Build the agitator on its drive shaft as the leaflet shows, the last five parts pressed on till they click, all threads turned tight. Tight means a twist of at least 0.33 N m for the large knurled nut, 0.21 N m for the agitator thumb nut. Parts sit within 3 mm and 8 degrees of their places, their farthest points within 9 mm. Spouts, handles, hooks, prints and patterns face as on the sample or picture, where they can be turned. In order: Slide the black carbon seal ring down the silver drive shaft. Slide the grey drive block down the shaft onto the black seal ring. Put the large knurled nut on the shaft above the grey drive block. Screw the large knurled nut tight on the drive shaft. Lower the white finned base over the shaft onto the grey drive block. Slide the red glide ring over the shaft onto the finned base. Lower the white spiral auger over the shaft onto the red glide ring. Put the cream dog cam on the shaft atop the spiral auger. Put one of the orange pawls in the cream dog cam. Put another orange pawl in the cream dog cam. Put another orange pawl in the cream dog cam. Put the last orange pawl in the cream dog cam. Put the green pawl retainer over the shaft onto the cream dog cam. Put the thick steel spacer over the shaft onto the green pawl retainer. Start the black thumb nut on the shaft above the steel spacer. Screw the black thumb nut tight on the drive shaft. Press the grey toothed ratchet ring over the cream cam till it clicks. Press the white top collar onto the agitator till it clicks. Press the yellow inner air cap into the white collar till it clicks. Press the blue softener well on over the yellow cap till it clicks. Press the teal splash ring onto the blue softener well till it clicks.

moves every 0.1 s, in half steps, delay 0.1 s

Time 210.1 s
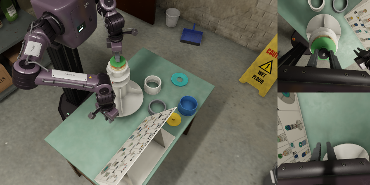C554 R468764394500600500422500562015e400665389 L479712454500600500492500400029e472616532

L500498504500602500500
L500498504500586500500
L500498504500564500500
L500498504500534500500
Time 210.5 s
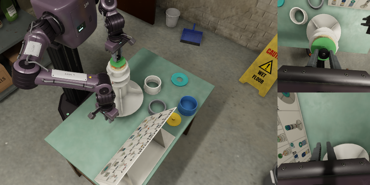C554 R468764394500600500422500562015e400665389 L479712454500600500433500426029e466614532

hold
hold
L500498504500498500510
L500498504500492500508
L500498504500474500500
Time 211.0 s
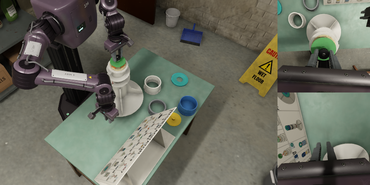C554 R468764394500600500422500562015e400665389 L479712454500600500431500428029e466614532

L500498504500452500500
L500498504500426500500
L498500502500404500500
L498500502500396500500
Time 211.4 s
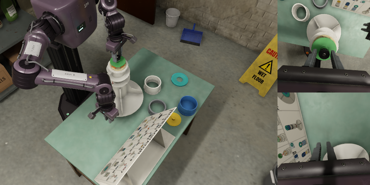C554 R468764394500600500422500562015e400665389 L479712454500600500469500405037e471615532

L500498502500394500500
L500498504500394500500
L498498504500394500500
L498500504500394498500
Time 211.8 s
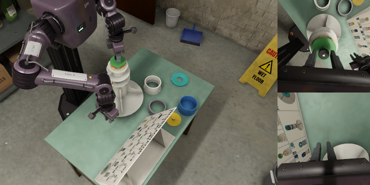C554 R468764394500600500422500562015e400665389 L479712454500600500548500412037e479619531

L498500502500396498500
L498498502500396500500
L500498502500394500500
L500500504500394500500
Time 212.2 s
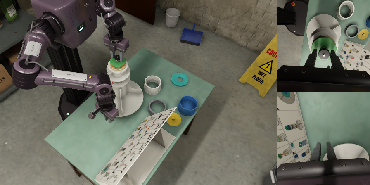C554 R468764394500600500422500562015e400665389 L479712454500600500597500475037e485624530

L500498504500394500500
L500498504500394500500
L498500504500394498500e509512491
L498500504500394498500e501504494
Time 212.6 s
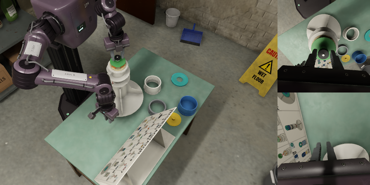C554 R468764394500600500422500562015e400665389 L479712454500600500584500554037e490628529

L498498504500394500500e496500496
L498498502500394500500e500504496
L500498502500396500500e501504494
L500500504500396500500e498502496
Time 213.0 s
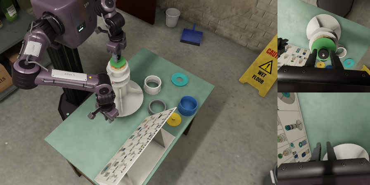C554 R468764394500600500422500562015e400665389 L479712454500600500519500598037e490629528

L500500504500394500500e498500498
L498498504500392500500e496500496
L498498504500394500500e496500496
L500498502500394500500e501504494
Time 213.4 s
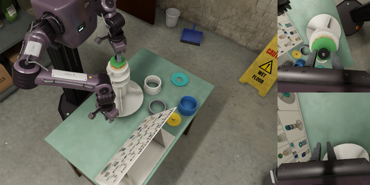C554 R468764394500600500422500562015e400665389 L479712454500600500442500581037e490628529

L500498502500394500500e498502496
L498500504500394500500e500502496
L498500504500398500485e500502496
L500498504500414500500
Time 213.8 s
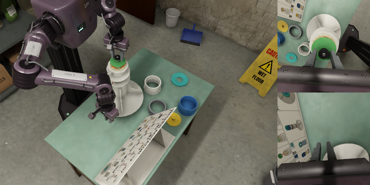C554 R468764394500600500422500562015e400665389 L479712454500600500401500514037e490629528

L500498504500436500500e494498497
L500500502500464500500
L498500504500494500500
L500498504500524500500
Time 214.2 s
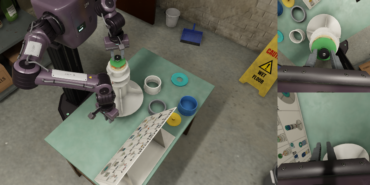C554 R468764394500600500422500562015e400665389 L479712454500600500403500474030e490628529

L500498504500552500500e486486501
L500498504498578500500
L500498504500596500490
L500498504500604500500
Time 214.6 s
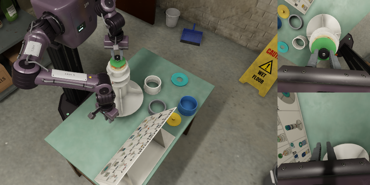C554 R468764394500600500422500562015e400665389 L479712454500600500402500520029e486625530

L500500504500606500500
L500500504500606500500
L498500504500606500500
L498500504500606500500e468482501
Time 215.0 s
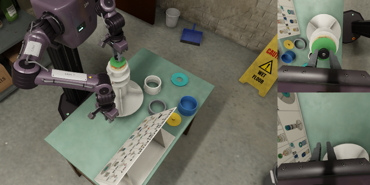C554 R468764394500600500422500562015e400665389 L479712454500600500447500585029e481621531

L498500504500606500500
L498500504500606500500
L500500504500608500500
L500500504500606500500
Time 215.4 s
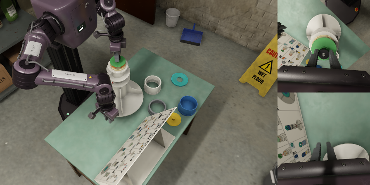C554 R468764394500600500422500562015e400665389 L479712454500600500526500597029e474617531

L500500504500606500500e486496497
L500500504500606500500e500502496
L500500504500606502500e504504496
L500500504500606502500e502502496
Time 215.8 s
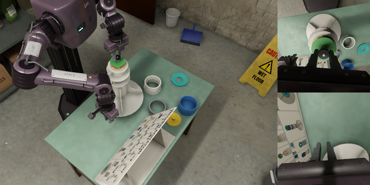C554 R468764394500600500422500562015e400665389 L479712453500600500588500547029e472616532

L500500504500606502500e500502496
L499500506500606502500e502502496
L499500506500606502500e504504496
L499500506500606502500e505504494
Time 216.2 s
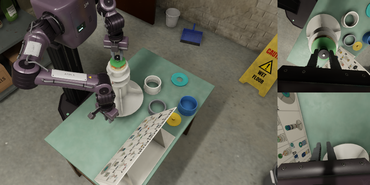C554 R468764394500600500422500562015e400665389 L479712453500600500595500468029e472616532

L500500504500606502500e505504494
L500500504500606502500e505504492
L500500504500606500500e501504494
L500500504500606500500e501504494
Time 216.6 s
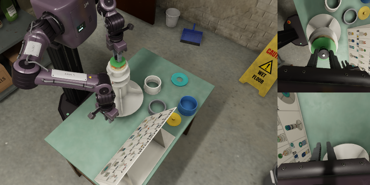C554 R468764394500600500422500562015e400665389 L479712453500600500541500409029e472616532

L500500504500606500500e499504494
L500500504500606500500
L500500504500604500500
L500500504500588500500
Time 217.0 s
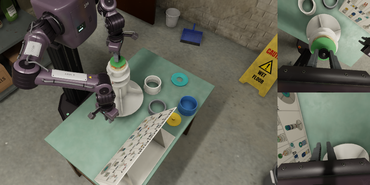C554 R468764394500600500422500562015e400665389 L479712454500600500463500407029e469615532

L500500504500566500500
L500500504500536500500
hold
hold
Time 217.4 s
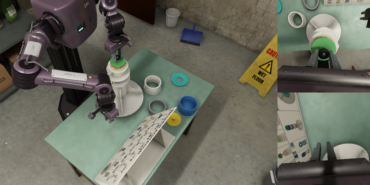C554 R468764394500600500422500562015e400665389 L479712454500600500430500429029e466614532

L500500504500502500512
hold
hold
hold
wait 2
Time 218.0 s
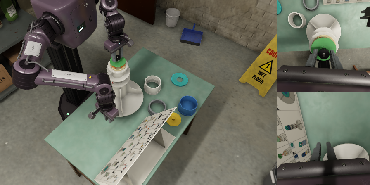C554 R468764394500600500422500562015e400665389 L479713454500600500430500429041e466614532

L498496502
L498484502
L499472506
L506462521500492500500
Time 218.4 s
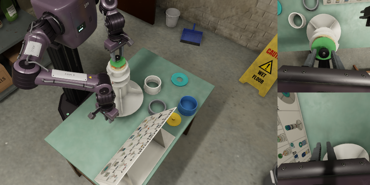C554 R468764394500600500422500562015e400665389 L479710454500600500429500429041e465613533

L514458540500480500500
L528466565500466500500
L540478588500456500500e523486571
L546484603500448500500e544496583
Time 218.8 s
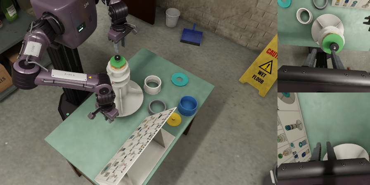C554 R468764394500600500422500562015e400665389 L485702467500600500448500414041e468609546

L548488607500444500500e562510588
L548494609502442500500e570526589
L548502607502444498500e572538585
L541516596502450498500e571548575
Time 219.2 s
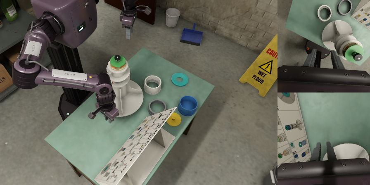C554 R468764394500600500422500562015e400665389 L496701490500600499489499401041e482615568

L534530582502456500500e567552559
L526548561502458500500e552546539
L518566544502460498500
L511588529502454498500
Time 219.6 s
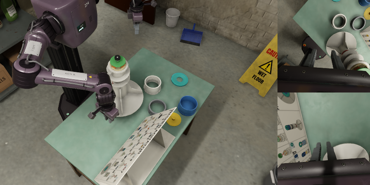C554 R468764394500600500422500562015e400665389 L502712504500600500522500402041e494625578

L506600517500450500500
L503596508500454500500
L500580504498460500500
L498556504498472498500
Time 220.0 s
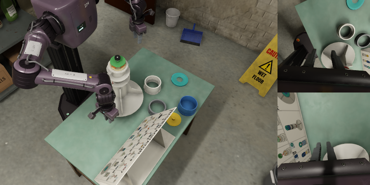C554 R468764394500600500422500562015e400665389 L504733506499600500554500416041e504634576

L496532504500484498500
L496514502500492500500
hold
hold
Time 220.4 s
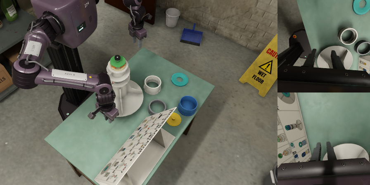C554 R468764394500600500422500562015e400665389 L503737506500600500561500421041e506636574

hold
B503500500
B510500500
B521499500
B531498500
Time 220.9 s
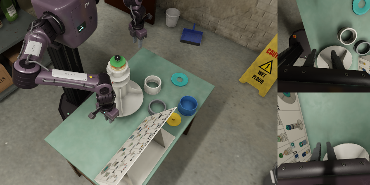C554 R470764393500600500422500562015e404665387 L505737505500600500561500421041e509636572

L506502499 B539498500
Le496494498 B543499500
B543499500
B540498500
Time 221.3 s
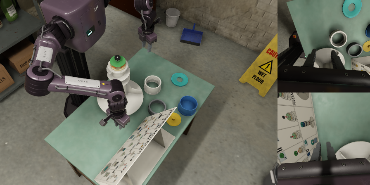C554 R486765383500600500422500562015e420665377 L522737495500600500561500421041e525635562

B534498500
B525499500
B515499500
hold
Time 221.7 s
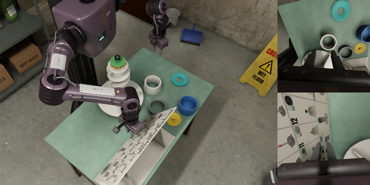C554 R498765376500600500422500562015e430665371 L533737488500600500561500421041e535635557

hold
hold
hold
hold
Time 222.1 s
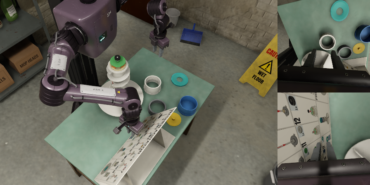C554 R497764377500600500422500562015e430665371 L532737488500600500561500421041e535635556

hold
hold
hold
L497500492500502500540
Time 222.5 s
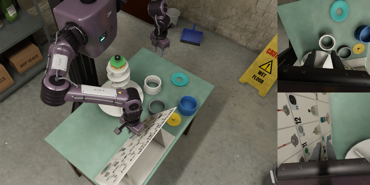C554 R498765376500600500422500562015e430665371 L533737488500600500561500421041e535635556

L498504476500506500540
L496520455500510500540
L496536439500514500540
L495556427500518500540
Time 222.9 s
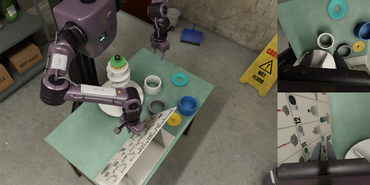C554 R498764376500600500422500562015e430665371 L533740481500600500556501417070e537636545

L493572423498522500533
L493584425498524500500
L495588431498524498500
L496588433498522498500
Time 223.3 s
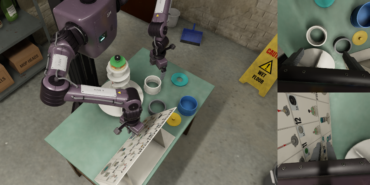C554 R498764376500600500422500562015e430665371 L531757463499600501541501409110e540646522

L497588431498522500500e491560409
L497588429498524500500
L497584429498524500500e485584422
L496570435498520500500e484578438
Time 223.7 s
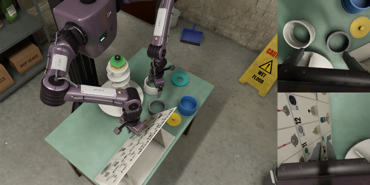C554 R498764376500600500422500562015e430665371 L530777447500600501524501403110e537662503

L497556445498516500500e477560448
L498536462498512498500e480542462
L496520478498506498500e488530479
L499506490498502500500e495516491
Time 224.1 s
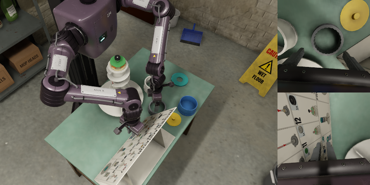C554 R498764376500600500422500562015e430665371 L530788436500600500514500401110e533671495

Le500510498
L500498502
hold
hold
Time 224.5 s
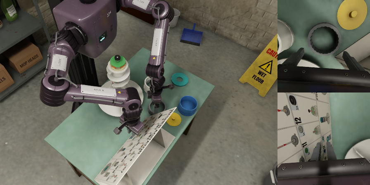C554 R498764376500600500422500562015e430665371 L530789435500600500513500401110e533672495

hold
L502508502
L502522502e500526496
L502536504e500544498
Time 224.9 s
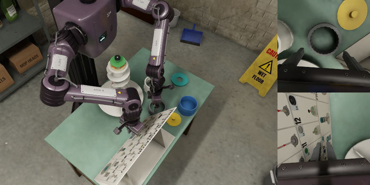C554 R498764376500600500422500562015e430665371 L530791435500600500513500401110e533675495

L502544504e495544493
L504540504e495538489
L508528503500500498500e493530489
L514516505
